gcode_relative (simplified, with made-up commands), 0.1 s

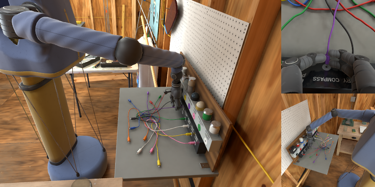R 856 106 48, 9 5 -99, -35 94 1, 6, tips 0 -17 159, 15 9 161, -15 13 160. Base. Camera 874 -969 837, -21 81 -54, 97 26 1

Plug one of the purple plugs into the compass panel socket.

G91 G1 X0.4 Y0.4 Z-0.2 A0.0 B0.0 C0.0 S0.0
